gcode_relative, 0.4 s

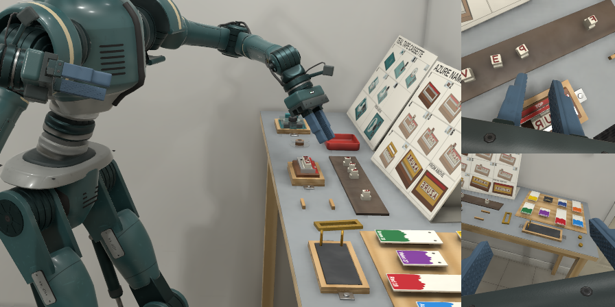R 290 -345 315, 82 52 -24, 57 -72 39, 110. L 493 287 103, 58 -14 -80, -23 -97 0, 26. Base. Camera 930 -1292 554, -38 88 -29, 91 40 3

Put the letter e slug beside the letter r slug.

T2 G91 G1 X29.0 Y5.7 Z-0.5 A0.3 B-0.1 C33.5 S26.1
